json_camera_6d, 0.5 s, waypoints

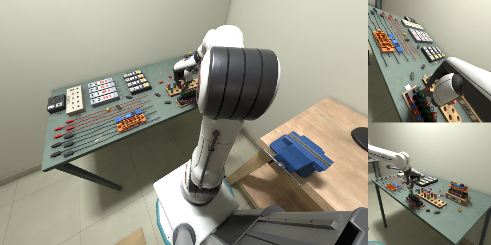R -10 -214 739, -3 58 81, -86 -43 28, 4, tips 21 47 176, 23 82 178, 10 64 89, -14 61 80, -31 59 72. Base. Camera 589, 0 -60 -80
{"arm": {"position": [-0.010, -0.214, 0.739], "rotation": [-0.506, 0.694, -0.512, -0.862, -0.426, 0.275], "gripper": 0.004, "thumb": [0.021, 0.047, 0.176], "index": [0.023, 0.082, 0.178], "middle": [0.010, 0.064, 0.089], "ring": [-0.014, 0.061, 0.080], "little": [-0.031, 0.059, 0.072]}, "base": [0.000, 0.000, 0.000]}

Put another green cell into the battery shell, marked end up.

{"arm": {"position": [-0.010, -0.209, 0.747], "rotation": [-0.506, 0.694, -0.512, -0.862, -0.427, 0.274], "gripper": 0.000, "thumb": [0.022, 0.056, 0.174], "index": [0.025, 0.074, 0.175], "middle": [0.010, 0.064, 0.089], "ring": [-0.014, 0.061, 0.080], "little": [-0.030, 0.059, 0.072]}, "base": [0.000, 0.000, 0.000]}
